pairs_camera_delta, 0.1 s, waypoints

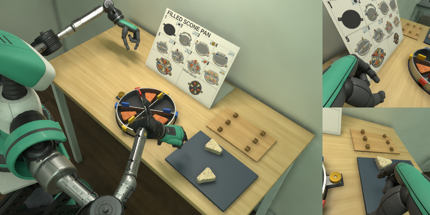R 44 128 1304, 0 50 87, 99 -14 8, 60, tips 15 -5 125, 15 99 126, 6 43 74, -10 40 66, -22 39 59. L -141 -289 1624, 3 99 10, -100 4 -8, 9, tips 15 -30 124, 16 -64 125, 6 -43 74, -10 -40 66, -21 -39 60. Base. Camera 2002, 1 -67 -75

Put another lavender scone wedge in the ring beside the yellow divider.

R: position x=+21 y=+16 z=-14 rotation rx=-1.7 ry=-1.5 rz=-3.0 grip=-1 thumb thumb_x=+0 thumb_y=+1 thumb_z=+0 index index_x=+0 index_y=+0 index_z=+0 middle middle_x=+0 middle_y=+0 middle_z=-1 ring ring_x=+0 ring_y=+0 ring_z=+0 little little_x=+0 little_y=+0 little_z=+0 | L: position x=+0 y=+0 z=+0 rotation rx=+0.0 ry=-0.1 rz=+0.1 grip=+1 thumb thumb_x=+0 thumb_y=+1 thumb_z=+0 index index_x=+0 index_y=+0 index_z=+0 middle middle_x=+0 middle_y=+0 middle_z=+0 ring ring_x=+0 ring_y=+0 ring_z=+0 little little_x=+0 little_y=+0 little_z=+0 | base forward=+0 left=+0 turn_left=+0.0
